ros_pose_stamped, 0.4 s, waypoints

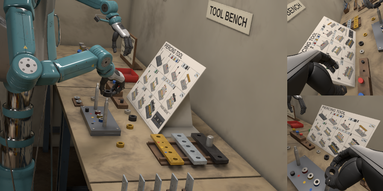R 366 -151 993, -22 41 -88, 89 46 -1, 29, tips 15 25 124, 24 69 125, 7 70 125. L 417 309 1052, 0 -1 -100, -79 61 -1, 48, tips 15 -15 124, 24 -79 125, 7 -79 126. Base. Camera 325 -1789 1520, 10 95 -31, 99 -7 12
right_pose: {position: {x: 0.3659, y: -0.1510, z: 0.9935}, orientation: {x: -0.504, y: -0.829, z: -0.123, w: 0.208}}
right_gripper: {position: 0.0289}
right_thumb: {thumb_x: 0.0152, thumb_y: 0.0252, thumb_z: 0.1244}
right_index: {index_x: 0.0241, index_y: 0.0686, index_z: 0.1250}
right_middle: {middle_x: 0.0068, middle_y: 0.0696, middle_z: 0.1251}
left_pose: {position: {x: 0.4169, y: 0.3089, z: 1.0522}, orientation: {x: 0.440, y: -0.898, z: 0.004, w: 0.000}}
left_gripper: {position: 0.0484}
left_thumb: {thumb_x: 0.0148, thumb_y: -0.0155, thumb_z: 0.1242}
left_index: {index_x: 0.0240, index_y: -0.0787, index_z: 0.1254}
left_middle: {middle_x: 0.0068, middle_y: -0.0789, middle_z: 0.1256}
base: {forward: 0.0000, left: 0.0000, turn_left: 0.000}

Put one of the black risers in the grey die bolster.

right_pose: {position: {x: 0.3663, y: -0.1515, z: 0.9228}, orientation: {x: -0.506, y: -0.834, z: -0.115, w: 0.187}}
right_gripper: {position: 0.0142}
right_thumb: {thumb_x: 0.0182, thumb_y: 0.0392, thumb_z: 0.1214}
right_index: {index_x: 0.0229, index_y: 0.0608, index_z: 0.1231}
right_middle: {middle_x: 0.0067, middle_y: 0.0647, middle_z: 0.1235}
left_pose: {position: {x: 0.4169, y: 0.3089, z: 1.0512}, orientation: {x: 0.444, y: -0.896, z: 0.004, w: 0.000}}
left_gripper: {position: 0.0489}
left_thumb: {thumb_x: 0.0149, thumb_y: -0.0152, thumb_z: 0.1242}
left_index: {index_x: 0.0239, index_y: -0.0788, index_z: 0.1254}
left_middle: {middle_x: 0.0068, middle_y: -0.0790, middle_z: 0.1255}
base: {forward: -0.0001, left: -0.0001, turn_left: 0.000}
